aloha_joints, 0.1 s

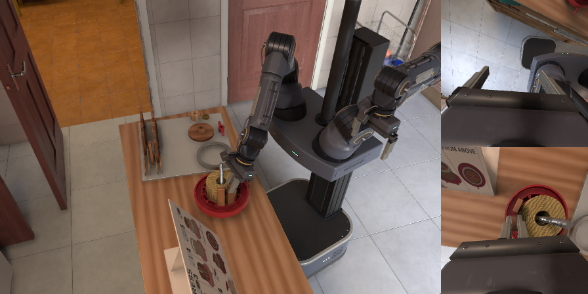R joints -54 60 -21 85 -23 34 60, 512 104 144, 40 -2 -92, -4 -100 1, 10. L joints -4 -33 -9 110 -25 100 -9, 180 360 404, 0 0 -100, 0 -100 0, 110. Torso joints 531. Base. Camera 1014 874 1233, -37 -62 -69, -85 52 0
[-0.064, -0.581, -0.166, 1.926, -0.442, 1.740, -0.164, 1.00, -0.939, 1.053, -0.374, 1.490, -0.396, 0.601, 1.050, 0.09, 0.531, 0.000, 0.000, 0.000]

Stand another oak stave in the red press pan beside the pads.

[-0.064, -0.581, -0.166, 1.926, -0.442, 1.740, -0.165, 1.00, -0.939, 1.063, -0.376, 1.491, -0.396, 0.590, 1.055, 0.00, 0.531, 0.000, 0.000, 0.000]
